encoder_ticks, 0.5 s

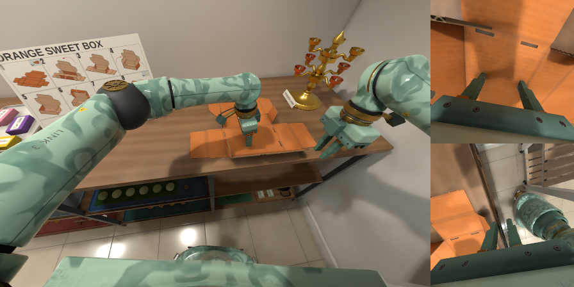R joints 69 62 -49 116 140 -136 2, 433 -306 88, -12 8 -99, -98 -16 11, 20. L joints 97 -4 -96 63 113 -86 12, 546 -104 16, 3 -18 -98, 99 16 0, 70. Torso joints 222. Base. Head 2 54. Camera 190 3 446, 59 2 -81, 3 -100 0
2831,2757,1494,3372,3642,502,2068,20,3147,1997,961,2770,3339,1071,2187,70,222,0,0,2048,2071,2662

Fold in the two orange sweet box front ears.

2727,2730,1540,3369,3540,542,2035,30,3138,1995,958,2762,3332,1078,2179,70,221,0,0,2048,2069,2662
